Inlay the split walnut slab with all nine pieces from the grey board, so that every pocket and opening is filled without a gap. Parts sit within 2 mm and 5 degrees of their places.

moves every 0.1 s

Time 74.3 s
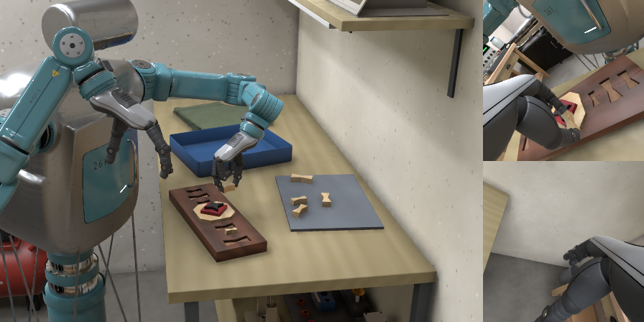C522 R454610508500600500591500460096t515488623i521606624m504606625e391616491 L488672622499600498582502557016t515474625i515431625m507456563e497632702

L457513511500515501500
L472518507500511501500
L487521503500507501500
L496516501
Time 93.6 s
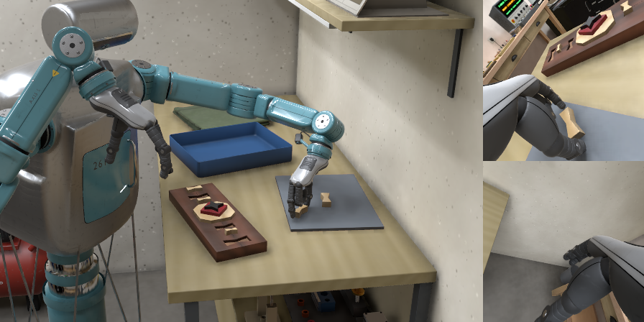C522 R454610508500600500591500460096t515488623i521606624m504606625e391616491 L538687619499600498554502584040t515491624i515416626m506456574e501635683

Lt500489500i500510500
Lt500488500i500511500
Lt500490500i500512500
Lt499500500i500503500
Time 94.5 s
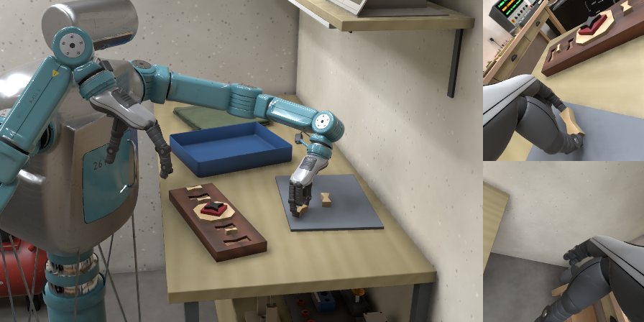C522 R454610508500600500591500460096t515488623i521606624m504606625e391616491 L538687619499600498554502584027t515483624i515426625m506456571e501635683

Lm500500497
Lm500500497
hold
Lm500500497
L500498500
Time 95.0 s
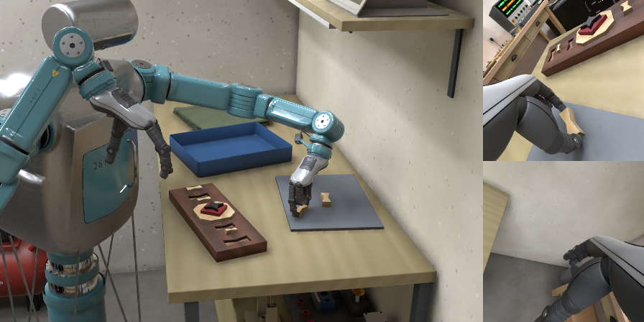C522 R454610508500600500591500460096t515488623i521606624m504606625e391616491 L538687619499600498554502584027t515483624i515426625m506456566e501635683

L500495500m500500497
L499486499500502500500
L497477498500504500500
L486471491500507500500m500499499
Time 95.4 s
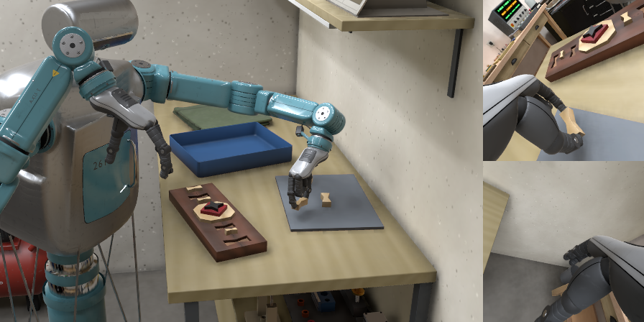C522 R454610508500600500591500460096t515488623i521606624m504606625e391616491 L536680618499600498557502582027t515483624i515426625m506456563e501633683

L473470485500511500500e502487500
L461478479500514500500e502491499
L455488476500514500500e502497495
L453497474500514501500e501502491
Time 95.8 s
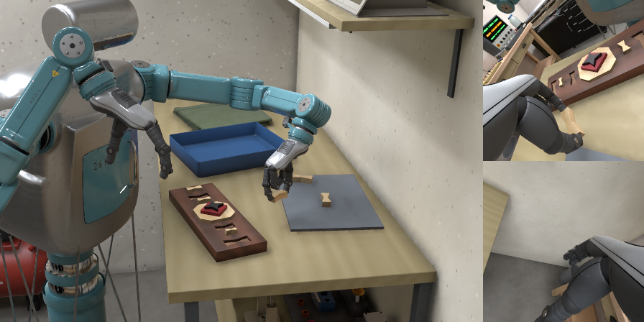C522 R454610508500600500591500460096t515488623i521606624m504606625e391616491 L520672609499600499572501569027t515483624i515426625m506455563e502630683

L452499473500514501500
L452500474500514500500
L452501474500514500500
L454506475500514501500
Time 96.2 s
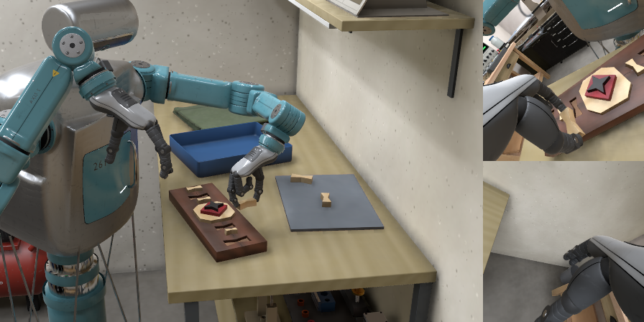C522 R454610508500600500591500460096t515488623i521606624m504606625e392616491 L500672597499600499585501553027t515483624i515426625m506455563e502631676

L458513477500513501500
L472519484500510500500
L487521492500507500500e497508490
L496516498e498505496
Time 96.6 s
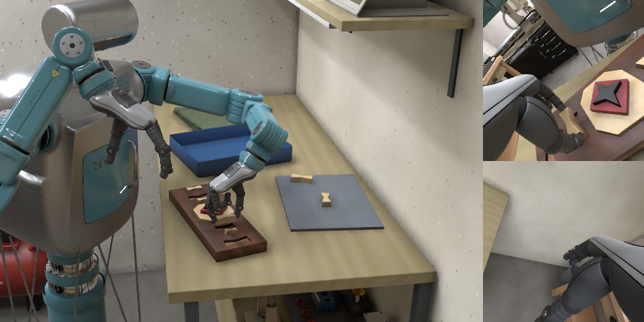C522 R454610508500600500591500460096t515488623i521606624m504606625e392616491 L490680592499600500591501541027t515483624i515426625m506455563e501635668

L499509500e499503500
hold
hold
L501500500
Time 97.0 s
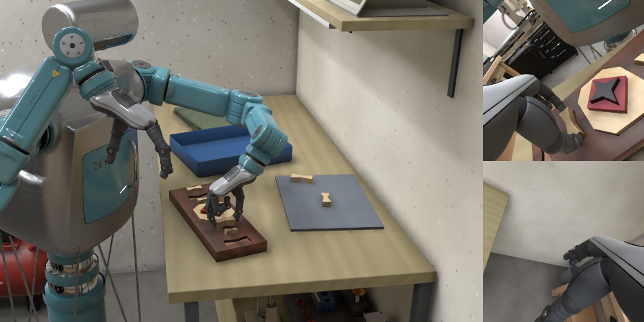C522 R454610508500600500591500460096t515488623i521606624m504606625e392616491 L489681592499600500591501541027t515483624i515426625m506455563e501636667

hold
L500500500
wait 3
L500501500
L500502500
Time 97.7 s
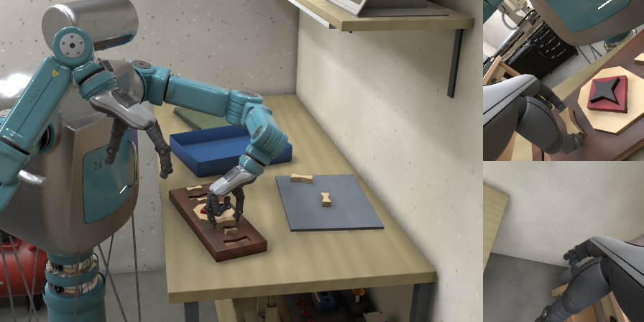C522 R454610508500600500591500460096t515488623i521606624m504606625e392616491 L489681592499600500591501541027t515483624i515426625m506455563e501636667

L500503500
L500503500
L500502500
L500502500
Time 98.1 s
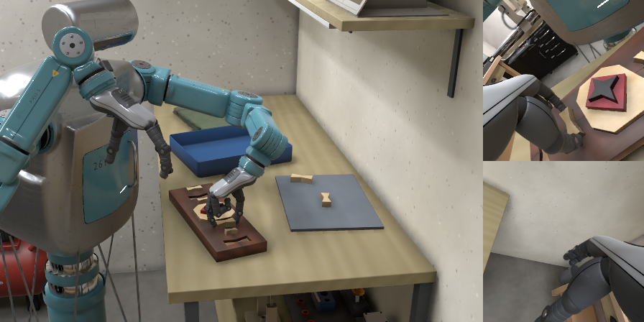C522 R454610508500600500591500460096t515488623i521606624m504606625e392616491 L489682592499600500591501541027t515483624i515426625m506455563e501637667

L500502500
hold
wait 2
L500503500t503471493i503526493
L500505500t504468491i504530491
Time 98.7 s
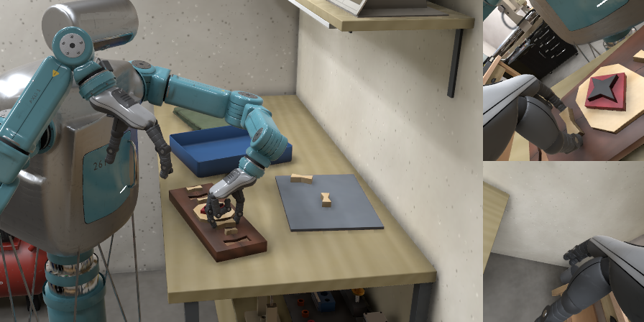C522 R454610508500600500591500460096t515488623i521606624m504606625e392616491 L489683592499600500591501541027t515483624i515426625m506455563e501637668

L500507501t504467490i504531490
L499510501
L499510502t503468491
hold
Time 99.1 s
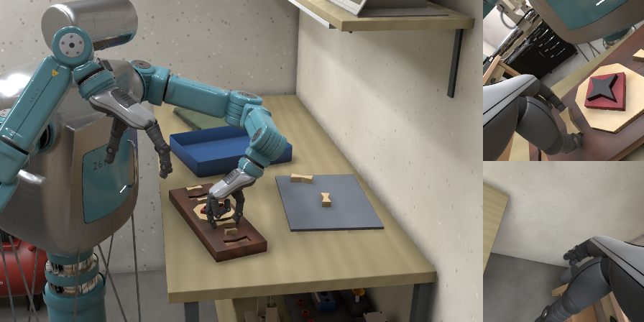C522 R454610508500600500591500460096t515488623i521606624m504606625e391616491 L489683592499600499591501541027t515483624i515427625m506455563e501637668

hold
L500505500t502475495i503524494
L500500500t501491499i501508499
L500499500t500501500i500499500
Lt500501500i500499500
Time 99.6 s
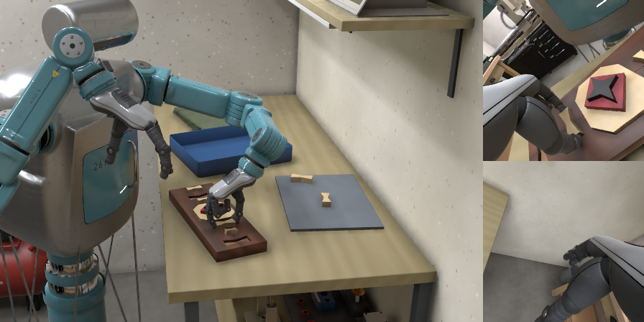C522 R454610508500600500591500460096t515488623i521606624m504606625e392616491 L489683592499600500591501541028t515484624i514426625m506455563e501637668

Lt500502500i500499500
Lt500502500i500498500
L500496500t500505500i500495500m500500502
L500492500t500507500i500491500m500501506
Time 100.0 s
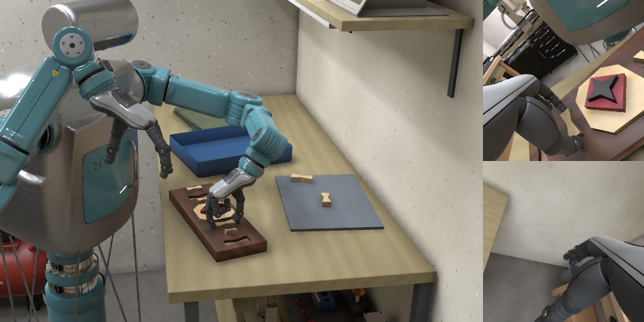C522 R454610508500600500591500460096t515488623i521606624m504606625e392616491 L489683592499600500591501541032t515486624i514423625m506455563e501637668

L500490500t500505500i500493500
L500491500t500502500m500500506
Li501499500m500500506
hold
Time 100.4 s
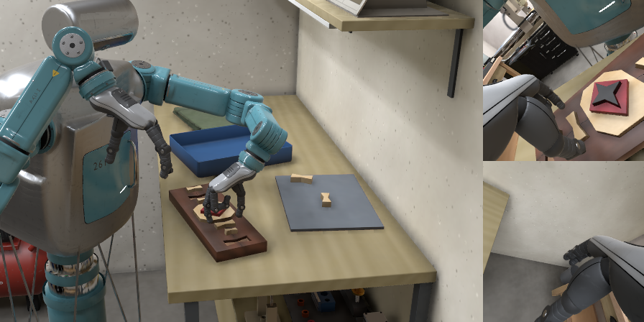C522 R454610508500600500591500460096t515488623i521606624m504606625e392616491 L489679592499600500591501541040t515491624i515416625m506456571e501636668

Lt500499500m500500503
hold
Lm500500501
L500499500t500495500i500505500
L500496500t500489500i500511500
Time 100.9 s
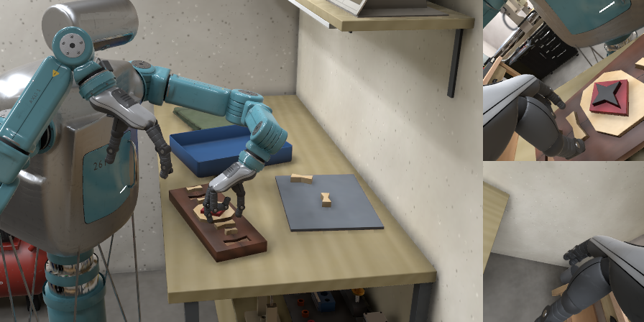C522 R454610508500600500591500460096t515488623i521606624m504606625e392616491 L489679592499600500591501541036t515489624i515418625m506456574e501636668

L500493499t500489500i500512500
L500491500t500490500i500512500
L501491498t500491500i500512500
L503492494t500491500i500512500
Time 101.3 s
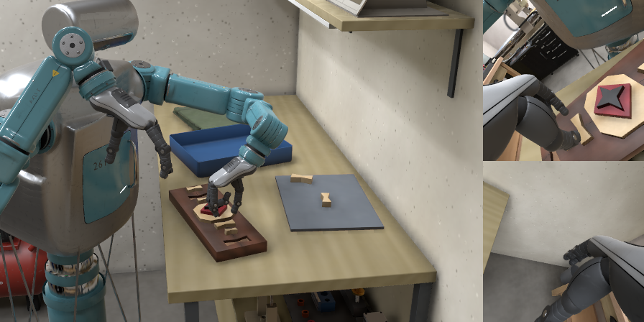C522 R454610508500600500591500460096t515488623i521606624m504606625e392616491 L490675591499600500591501541016t515476624i515433626m506456574e501634667

L505494488500500499500t500490500
L507497485t500490500i500506500
L507501485t501497499i501505499
L506505487500501500500t501488496i502515495m500500498
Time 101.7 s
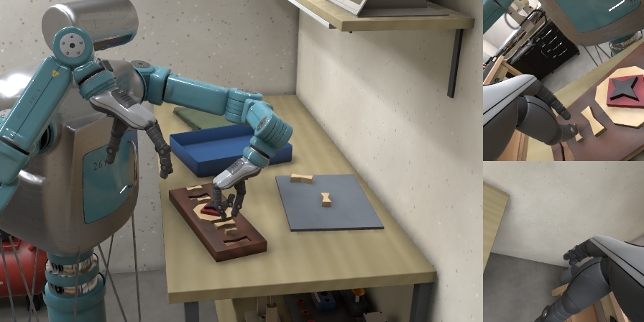C522 R454610508500600500591500460096t515488623i521606624m504606625e392616491 L492674585499600500591501541003t515467624i516442625m506456574e500633661

L504508491500501499500t500497500i500501500m499500500e498498489
L502509495t500492498i501507498m500500499
L502508497t502485494i503513494m500500497
L501508499t500503501i500496501m500500501
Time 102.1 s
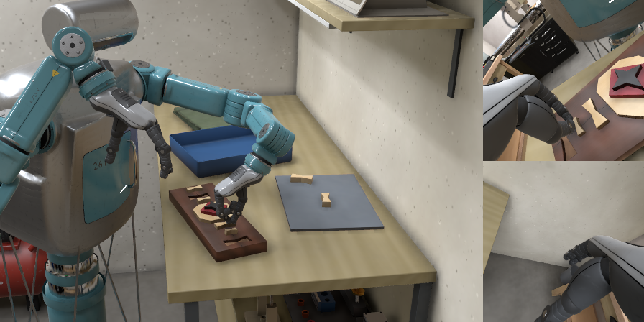C522 R454610508500600500591500460096t515488623i521606624m504606625e392616491 L494678583500600500591500541000t516459622i519449623m506456572e500633658

L500505500t499505502i498493502
hold
L500500500
hold
hold
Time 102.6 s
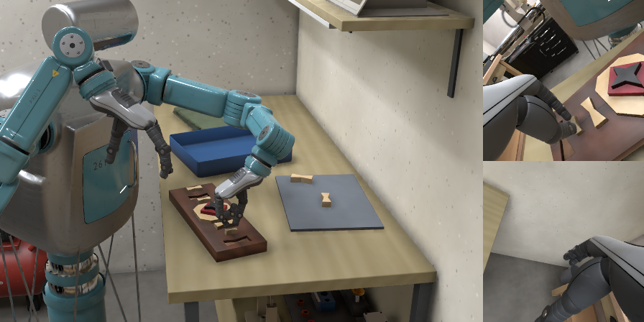C522 R454610508500600500591500460096t515488623i521606624m504606625e392616491 L494679583500600500591500541000t515465624i516442625m506456574e499634658

L500503499
L500505499
L500508500
L500510501
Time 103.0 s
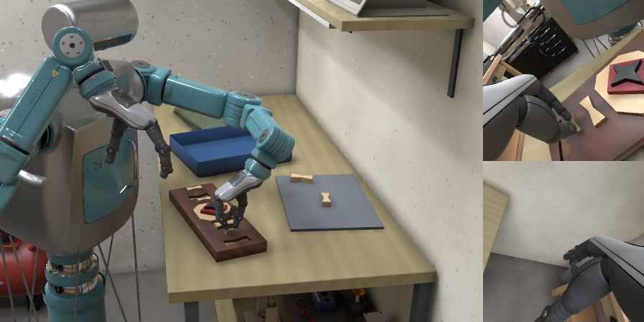C522 R454610508500600500591500460096t515488623i521606624m504606625e391616491 L493680583500600500591500541000t515465624i516443625m506456574e499634657

L500512502501500500500
L501515503i499498501
L501517503502500500500i499498501
L500520503
